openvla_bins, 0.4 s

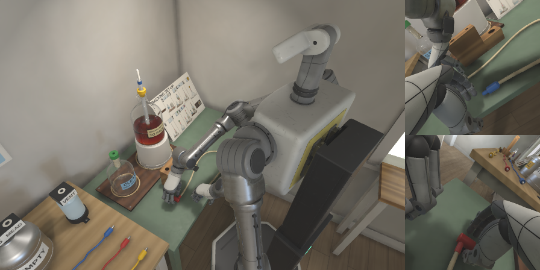R -141 319 1239, 0 73 68, -49 59 -64, 33, tips 14 26 134, 25 74 136, 7 75 135, -11 76 131. L 12 319 1191, 0 73 68, 87 34 -37, 43, tips 14 -21 134, 25 -81 135, 6 -80 135, -11 -81 131. Base. Camera 1107, 0 -73 -69

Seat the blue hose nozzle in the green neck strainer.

128 132 132 128 129 127 46 129 132 128 128 122 128 128 123 128 128 123 128 128 128 128 128 128 128 107 128 128 128 128 128 128 128 128 128 128 128 128 128 128 128
